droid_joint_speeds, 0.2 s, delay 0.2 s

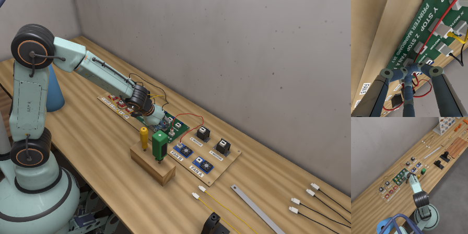R joints 29 4 123 43 21 -67, 432 -196 910, 48 -8 -88, 88 6 47, 1, tips 0 -2 143, 12 4 145, -11 3 146. Torso joints 153. Base. Camera -101 -732 1679, 55 48 -69, 68 -73 4

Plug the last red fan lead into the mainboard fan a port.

[0.00, 0.00, -0.03, -0.08, 0.06, 0.06, 0.91, 0.000, -0.037, 0.006, 0.021, 0.013, 0.004, -0.019, 0.016, 0.002, 0.000, 0.000, 0.000, 0.00]
